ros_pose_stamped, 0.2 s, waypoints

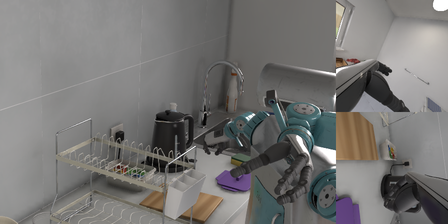R 61 -661 127, -16 -53 -83, 94 -34 4, 6, tips 15 32 124, 16 62 125, 7 43 74. L 387 478 564, 89 30 -34, 27 -95 -13, 96, tips 15 12 123, 21 -106 124, 4 -106 125. Base. Camera 750 1255 956, -24 -92 -32, -97 24 5
right_pose: {position: {x: 0.0614, y: -0.6612, z: 0.1270}, orientation: {x: 0.787, y: 0.545, z: -0.227, w: 0.181}}
right_gripper: {position: 0.0057}
right_thumb: {thumb_x: 0.0149, thumb_y: 0.0319, thumb_z: 0.1240}
right_index: {index_x: 0.0158, index_y: 0.0621, index_z: 0.1253}
right_middle: {middle_x: 0.0067, middle_y: 0.0431, middle_z: 0.0738}
left_pose: {position: {x: 0.3872, y: 0.4781, z: 0.5636}, orientation: {x: -0.815, y: -0.077, z: -0.559, w: 0.131}}
left_gripper: {position: 0.0960}
left_thumb: {thumb_x: 0.0151, thumb_y: 0.0120, thumb_z: 0.1231}
left_index: {index_x: 0.0212, index_y: -0.1057, index_z: 0.1242}
left_middle: {middle_x: 0.0040, middle_y: -0.1062, middle_z: 0.1253}
base: {forward: 0.0000, left: 0.0000, turn_left: 0.000}

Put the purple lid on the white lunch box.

right_pose: {position: {x: 0.0128, y: -0.6582, z: 0.1260}, orientation: {x: 0.830, y: 0.477, z: -0.245, w: 0.152}}
right_gripper: {position: 0.0059}
right_thumb: {thumb_x: 0.0149, thumb_y: 0.0321, thumb_z: 0.1240}
right_index: {index_x: 0.0158, index_y: 0.0619, index_z: 0.1253}
right_middle: {middle_x: 0.0066, middle_y: 0.0432, middle_z: 0.0733}
left_pose: {position: {x: 0.3873, y: 0.4781, z: 0.5638}, orientation: {x: -0.815, y: -0.077, z: -0.559, w: 0.131}}
